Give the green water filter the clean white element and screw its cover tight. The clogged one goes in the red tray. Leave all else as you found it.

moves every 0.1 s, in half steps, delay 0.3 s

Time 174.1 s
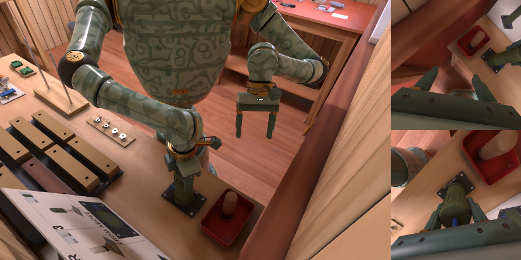C545 R498647345499600499545500411055e433581378 L547629372499589455400500503080e606607431

hold
R500500500500500500500
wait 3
R500500500500500500526
hold
hold
R499498502
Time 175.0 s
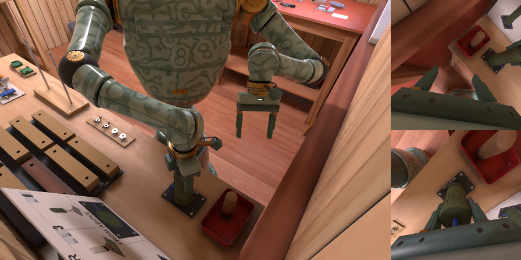C545 R498647345498600499543500410057e434581378 L547629372499589455400500503080e606607431

R499490502500506500507
R502468501500508500500
R502442501500506500514
R502416501
R499404508498500499509
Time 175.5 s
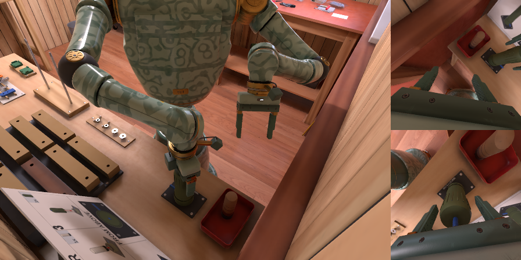C545 R498646345498600499540500409087e433580378 L547629372499589455400500503080e606607431

R488404523490498493500
R473418543481498488500
R458440563475500483500
R453460576469500480500
R451468579467500480500
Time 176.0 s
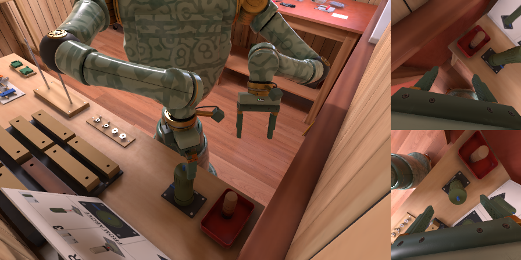C545 R496623348502600493539493408110e428568377 L548630371498589455400500503080e606607431

R459472572471498481500
R468480554480498485500
R479488534487500490500
R490496518
hold
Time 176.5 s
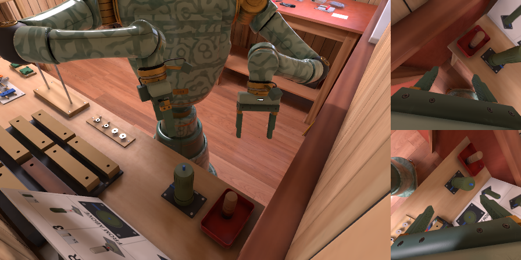C545 R485613366519592466536461415110e402566382 L547629372498589454400500503080e606607431

hold
R500500500
hold
hold
hold
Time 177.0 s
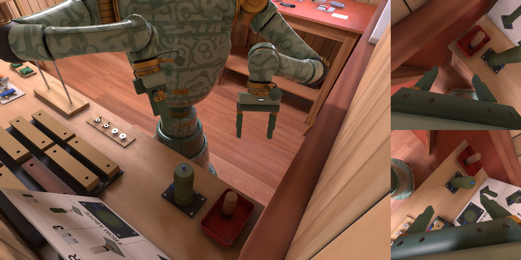C545 R483612369522590462534457417110e397566384 L547629372499589455400500503080e606607431

hold
hold
hold
hold
hold
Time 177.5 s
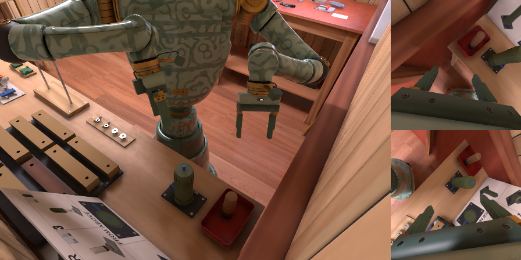C545 R483612369522590463534457417110e397566384 L547629372499589455400500503080e606607431

hold
hold
hold
hold
hold
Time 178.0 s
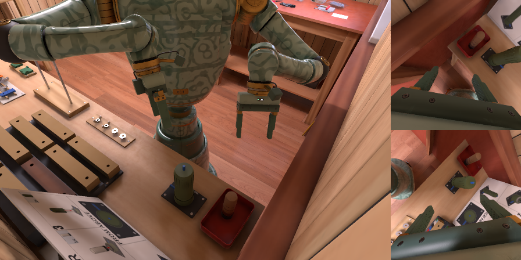C545 R483612369522590463534457417110e397566384 L547629372499589455400500503080e606607431

done
